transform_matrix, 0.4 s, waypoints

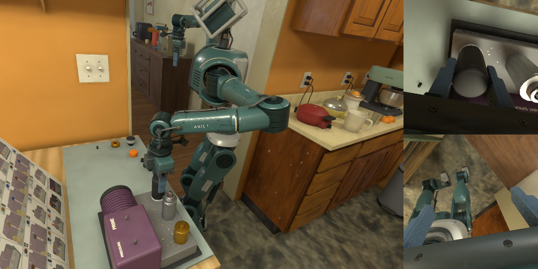R 252 -243 345, 0 0 -100, 0 -100 0, 110. L 222 518 115, 0 0 -100, -46 89 0, 42. Base. Camera 157 1067 604, -8 -88 -47, -99 1 13
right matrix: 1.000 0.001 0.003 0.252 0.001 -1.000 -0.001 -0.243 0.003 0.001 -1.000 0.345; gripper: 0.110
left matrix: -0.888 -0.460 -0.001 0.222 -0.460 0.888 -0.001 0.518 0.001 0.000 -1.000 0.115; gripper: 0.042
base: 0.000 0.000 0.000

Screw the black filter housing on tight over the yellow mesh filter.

right matrix: 1.000 0.001 0.003 0.252 0.001 -1.000 -0.001 -0.243 0.003 0.001 -1.000 0.346
left matrix: -0.889 -0.457 -0.001 0.222 -0.457 0.889 -0.001 0.517 0.001 0.000 -1.000 0.116; gripper: 0.057
